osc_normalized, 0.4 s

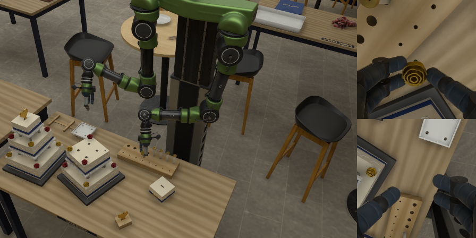R 266 -471 1034, 0 0 -100, -92 -38 0, 38, tips 0 -28 145, 12 27 147, -12 27 147. L 295 -102 854, 4 -6 -100, 79 61 -1, 21, tips 0 19 145, 12 -19 146, -12 -19 146. Base. Camera 1471 528 2293, -70 -26 -66, -41 91 7

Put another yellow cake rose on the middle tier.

[0.001, -0.002, -0.001, 0.000, 0.000, 0.000, 0.40, 0.000, 0.000, 0.000, 0.000, 0.000, 0.000, 0.000, 0.000, 0.000, 0.297, -0.294, 0.396, -0.001, 0.004, -0.030, 0.90, 0.000, 0.000, 0.000, 0.000, 0.000, 0.000, 0.000, 0.000, 0.000, 0.000, 0.000, 0.000]
